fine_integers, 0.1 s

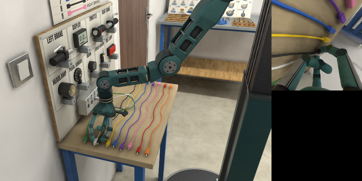R 488 262 835, 0 64 -77, 0 77 64, 33, tips 0 30 106, 19 11 151, -19 11 159. Base. Camera 116 970 1511, 25 -83 -50, -96 -29 0
48816,26159,83533,-50,29531,10666,3266,0,2982,10602,1886,1089,15126,-1931,1115,15871,0,0,0

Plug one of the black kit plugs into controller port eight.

48568,25822,84706,74,29493,10663,1767,0,2973,10607,1127,684,15177,-1301,755,15732,9,0,0
